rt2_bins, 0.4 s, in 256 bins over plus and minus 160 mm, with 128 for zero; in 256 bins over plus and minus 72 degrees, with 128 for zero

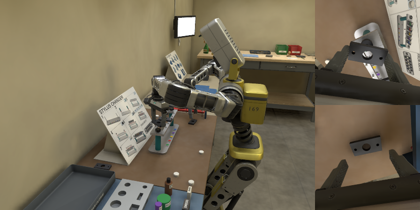R 263 -237 61, -17 3 -99, -17 -98 0, 88. L 384 177 170, 0 0 -100, 79 -62 0, 73. Base. Camera 63 1332 707, 26 -90 -35, -96 -27 0

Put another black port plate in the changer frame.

0 128 128 128 128 128 128 51 129 108 129 128 128 158 109 128 128 128
